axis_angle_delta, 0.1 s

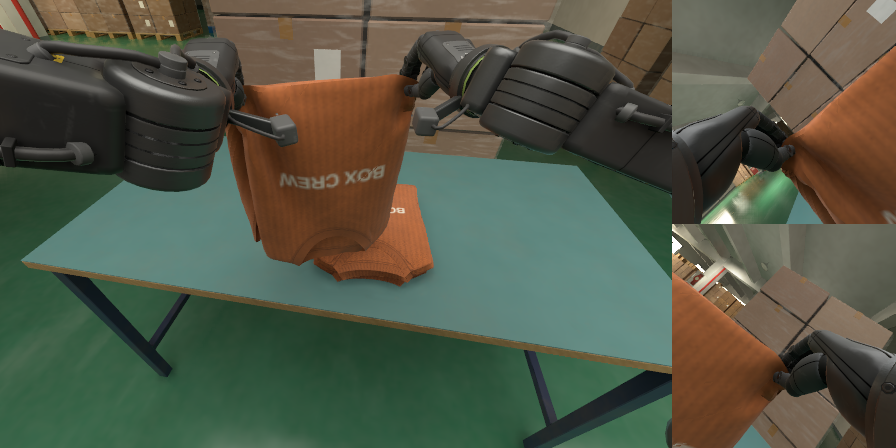R 538 -193 437, 74 6 -67, 67 6 74, 1, tips 14 37 102, 18 52 107, 4 50 107, -10 41 103, -23 42 92. L 538 41 438, 74 -4 -67, -67 3 -74, 0, tips 17 -40 101, 16 -53 106, 4 -48 104, -11 -43 102, -23 -45 92. Base. Head -10 42. Camera 135 -17 567, 73 -13 -67, -17 -98 0

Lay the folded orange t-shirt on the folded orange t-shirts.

right position: 0.0 0.1 0.0; rotation: -0.44 -0.06 -0.89 0.1; gripper: 0.0; thumb: 0.4 3.0 -1.9; index: -0.2 -2.6 -1.2; middle: 0.1 -1.4 -0.7; ring: 0.0 -0.1 0.0; little: 0.0 -0.1 0.0
left position: -0.1 0.1 0.0; rotation: -0.81 -0.27 -0.52 0.1; thumb: 0.1 -2.6 -1.7; index: 0.1 2.4 -1.0; middle: 0.0 0.8 -0.4; ring: 0.0 0.0 0.0; little: 0.0 0.0 0.0
base: -3.4 0.6 -5.5
head: -0.1 0.1
